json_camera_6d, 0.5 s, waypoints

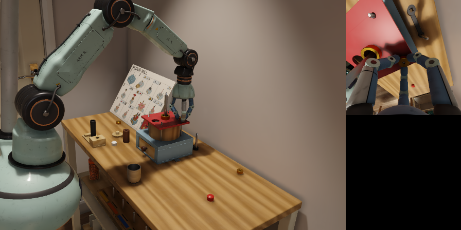R 37 9 1293, -5 93 36, 90 20 -39, 20, tips 0 -18 146, 17 7 146, -14 11 145. Base. Camera 641, 5 -93 -36
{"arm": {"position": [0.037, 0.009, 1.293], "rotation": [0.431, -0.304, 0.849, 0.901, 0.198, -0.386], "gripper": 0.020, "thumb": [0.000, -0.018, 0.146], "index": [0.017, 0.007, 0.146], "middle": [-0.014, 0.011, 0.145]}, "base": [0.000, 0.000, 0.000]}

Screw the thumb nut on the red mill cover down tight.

{"arm": {"position": [0.037, 0.008, 1.294], "rotation": [0.997, 0.067, -0.025, -0.047, 0.357, -0.933], "gripper": 0.004, "thumb": [0.000, -0.010, 0.141], "index": [0.002, 0.008, 0.139], "middle": [-0.007, -0.004, 0.139]}, "base": [0.000, 0.000, 0.000]}
